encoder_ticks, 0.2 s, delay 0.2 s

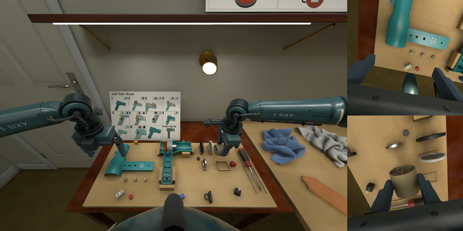R joints 103 48 -117 109 -87 71 -31, 431 -212 863, 0 0 -100, 100 0 0, 46. L joints 92 65 -93 124 -90 87 -120, 371 249 915, 1 -1 -100, 0 -100 1, 110. Torso joints 352. Base. Head 0 38. Camera 115 0 1293, 79 0 -61, 0 -100 0
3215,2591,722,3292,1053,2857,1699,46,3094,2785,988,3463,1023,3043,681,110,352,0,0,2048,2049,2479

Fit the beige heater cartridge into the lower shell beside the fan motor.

3191,2397,757,3152,1104,2856,1746,37,3098,2785,990,3463,1027,3046,680,110,350,0,0,2048,2049,2480
